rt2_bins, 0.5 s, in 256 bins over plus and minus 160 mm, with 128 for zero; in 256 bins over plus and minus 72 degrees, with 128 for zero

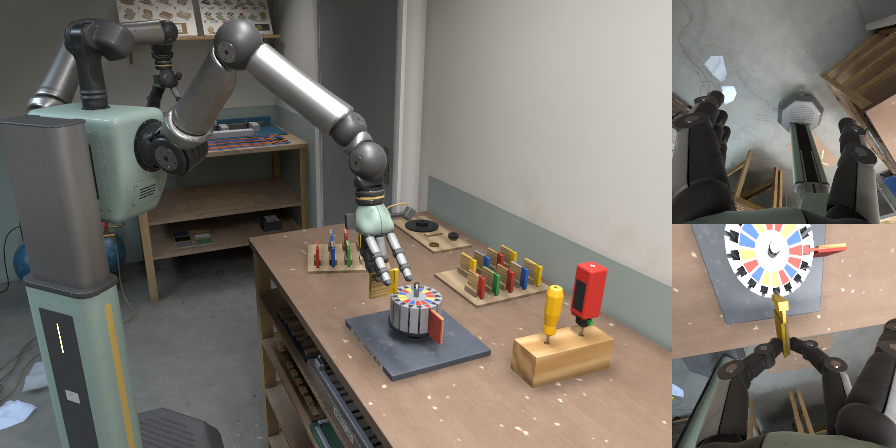R -9 -781 184, -12 -13 -98, -69 -70 18, 3, tips 0 -9 145, 23 104 128, 0 11 147, -23 104 128. L 605 238 376, 0 0 -100, 0 -100 0, 126, tips 0 76 145, 23 -74 147, 0 -74 147, -23 -74 147. Base. Camera -987 -1121 678, 86 38 -35, 40 -92 -1

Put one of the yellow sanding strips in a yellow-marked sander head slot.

0 126 127 125 129 128 128 255 128 128 128 128 128 128 128 128 128 128 128 128 128 128 128 128 128 128 0 128 128 128 128 128 128 128 128 128 128 128 128 128 128 128
